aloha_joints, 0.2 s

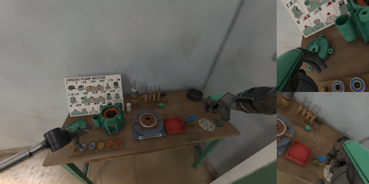R joints 19 50 -2 138 50 -98 31, 401 -236 316, 0 0 -100, 99 14 0, 18, tips 17 24 107, 17 70 108, 6 44 74, -10 41 66, -22 39 59. L joints -26 66 -1 129 16 -71 81, 361 362 97, 1 -1 -100, -82 -57 0, 49, tips 15 -15 125, 24 -79 125, 6 -79 125, -10 -40 66, -22 -39 59. Torso joints 321. Base. Camera 112 10 632, 80 9 -59, 11 -99 -1
[-0.456, 1.145, -0.021, 2.255, 0.278, -1.231, 1.409, 0.51, 0.015, -0.015, 0.125, 0.024, -0.079, 0.125, 0.006, -0.079, 0.125, -0.010, -0.040, 0.066, -0.022, -0.039, 0.059, 0.338, 0.872, -0.035, 2.412, 0.871, -1.718, 0.535, 0.19, 0.017, 0.024, 0.107, 0.017, 0.070, 0.108, 0.006, 0.044, 0.074, -0.010, 0.041, 0.066, -0.022, 0.039, 0.059, 0.321, 0.000, 0.000, 0.000]

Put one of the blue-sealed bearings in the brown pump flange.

[-0.433, 1.108, -0.079, 2.202, 0.220, -1.197, 1.412, 0.52, 0.015, -0.014, 0.125, 0.024, -0.079, 0.125, 0.006, -0.079, 0.126, -0.010, -0.040, 0.065, -0.021, -0.039, 0.059, 0.338, 0.872, -0.035, 2.412, 0.871, -1.718, 0.535, 0.19, 0.017, 0.023, 0.107, 0.017, 0.070, 0.108, 0.006, 0.044, 0.075, -0.010, 0.040, 0.065, -0.021, 0.039, 0.059, 0.321, 0.000, 0.000, 0.000]
